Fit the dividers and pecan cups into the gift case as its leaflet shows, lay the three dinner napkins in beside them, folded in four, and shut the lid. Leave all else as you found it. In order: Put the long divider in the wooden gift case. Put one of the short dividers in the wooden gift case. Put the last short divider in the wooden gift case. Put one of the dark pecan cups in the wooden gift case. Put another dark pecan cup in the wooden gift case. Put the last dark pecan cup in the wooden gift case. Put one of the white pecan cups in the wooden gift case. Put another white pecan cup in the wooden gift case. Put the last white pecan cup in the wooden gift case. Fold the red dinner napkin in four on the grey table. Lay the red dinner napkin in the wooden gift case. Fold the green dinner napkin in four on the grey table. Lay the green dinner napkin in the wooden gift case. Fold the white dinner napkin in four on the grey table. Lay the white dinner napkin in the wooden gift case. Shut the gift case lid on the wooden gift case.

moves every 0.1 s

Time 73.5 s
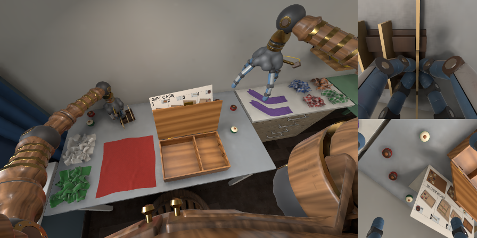C556 R593621389500600500402500481195t500390679i609500679m500609679r391500679e652563304 L384716404500600500469500405010t500515679i515500679m501485680r487501680e369615304

Lt500483491i476500486m499520486r521499486
Lt500479487i469501480m499527480r529499479
Li471502480
Lm499525483
Lr526498482
Lm498525483
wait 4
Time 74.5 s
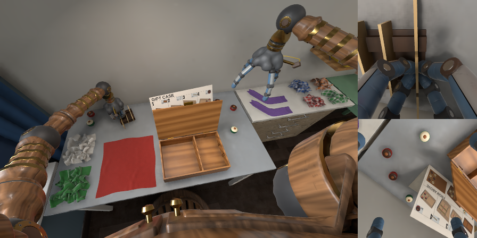C556 R593621389500600500402500481195t500390679i609500679m500609679r391500679e652563304 L384716404500600500469500405004t500511678i511498678m501488677r489501678e369615304

L499497499
L499494499i472504480m498524483
L499490499
L499486498
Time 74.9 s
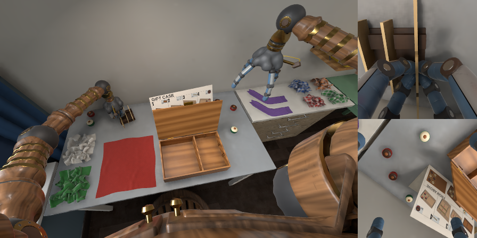C556 R593621389500600500402500481195t500390679i609500679m500609679r391500679e652563304 L384713404500600500469500405004t500511678i511498678m501488677r489501678e368615304

L500481498
L500476499e495489502
L499471498e492486502
L500468497i471504480m497524484r526497482e491486499
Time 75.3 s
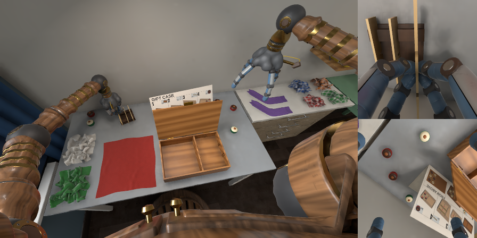C556 R593621389500600500402500481195t500390679i609500679m500609679r391500679e652563304 L384702404500600500469500405004t500511678i511498678m501488677r489501678e364610303

L502469491
L504472485
L508479476
L510485469
